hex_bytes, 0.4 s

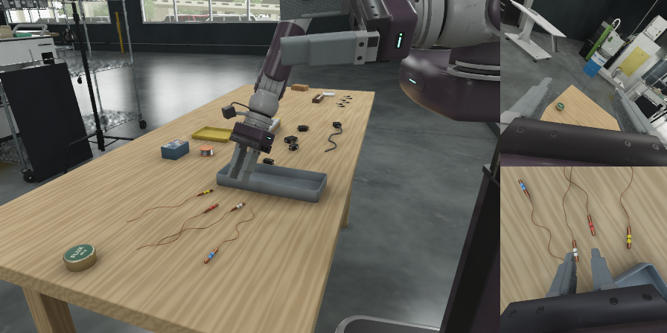R -34 358 752, -35 88 -33, -71 -2 70, 26. L 46 17 426, -99 7 9, 6 -41 91, 94. Base. Camera 431, -1 41 91, 100 2 0

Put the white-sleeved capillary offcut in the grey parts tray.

7C27807F78227F47EBBA17FE800805800800800000800800800
